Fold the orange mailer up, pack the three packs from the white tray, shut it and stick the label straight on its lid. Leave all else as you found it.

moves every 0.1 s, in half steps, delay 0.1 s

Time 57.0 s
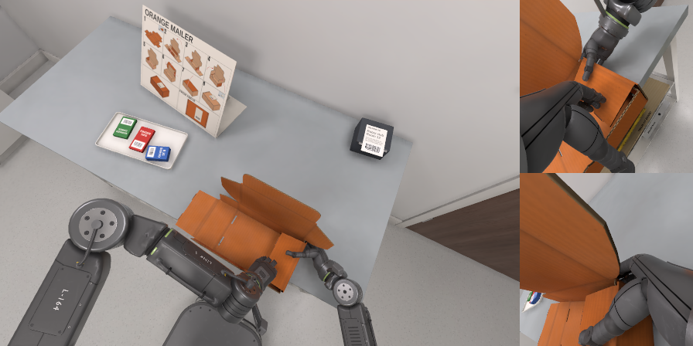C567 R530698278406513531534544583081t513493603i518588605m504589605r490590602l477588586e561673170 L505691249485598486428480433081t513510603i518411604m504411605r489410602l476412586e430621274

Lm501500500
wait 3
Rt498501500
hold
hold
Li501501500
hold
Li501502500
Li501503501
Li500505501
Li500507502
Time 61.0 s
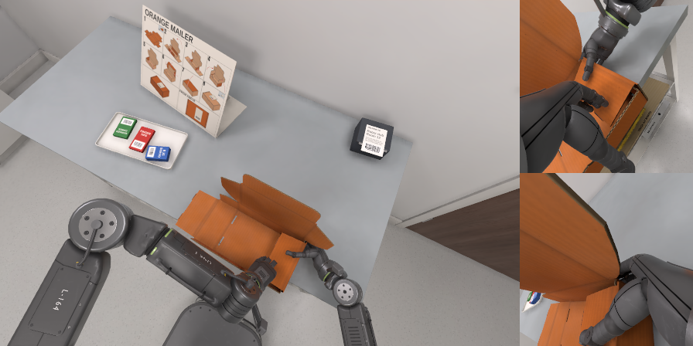C567 R530698278406513531534544583081t513493603i518588605m504589605r490590602l477588586e561673170 L505691249485598486428479433081t513510603i517419606m504411605r489410602l476412586e430621274

Li500497499
hold
R502498500 Li500499500
R524488500
R552476500
R577468489 Li501498500
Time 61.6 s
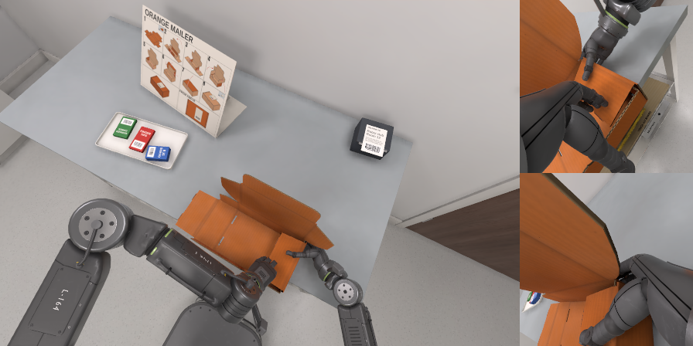C567 R532698278406513531534544583081t512494603i518588605m504589605r490590602l477588586e562673170 L505691249485598486428479433081t513510603i517419606m504411605r489410602l476412586e430621274

R589468476t501497501 Li501498499
R592470464t501496501 Li501496499
R587470456504498498500t501504502i500498501m500498500r500498500l500498501
R560458444517484483500t501508501i500492501m500492500r500492500l500494503e522478466 Li500498500
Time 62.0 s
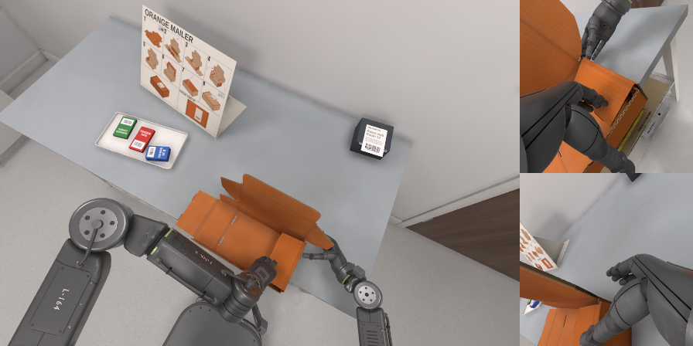C567 R545693274406513531534544583081t512491603i518588605m504589605r490590602l477588586e565670167 L505691249485598486428479433081t513510603i518418606m504411605r489410602l476412586e430621274

R525446432536466465500i500488501m500489500r500488500l500492504e521480460 Li500499500
R499434422551452448500t500505500i500490500m500489500r500489500e521480456 Li500498499
R484430419560444442500t500504500i500497500m500496500r500495500l500495502e517480459
R477428421564442438500t500501500i500502500m499500500r500497500l500498501
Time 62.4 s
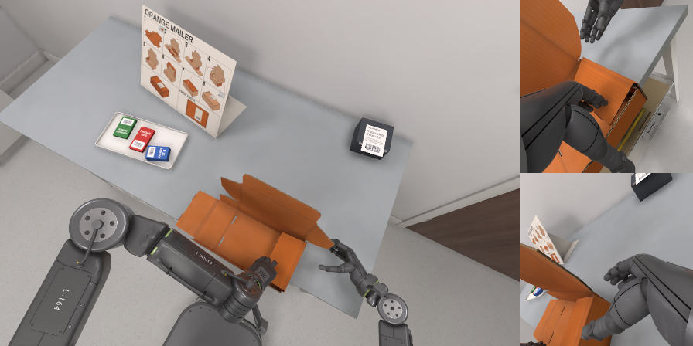C567 R550686264405526519525522594065t512500605i518576606m504578605r490578602l477580590e568667159 L505691249485598486428479433081t513510603i517417606m504411605r489410602l476412586e430621274

R467434428564440438500t501512500i500496500m500498499l500498501 Li501500500
R447452454564440436500t500501500i500500499m500498500 Li500501501
R427474481564440436500t500509500i500496500m500497500
R413498512564440438500t500497500i500501500 Li500502501
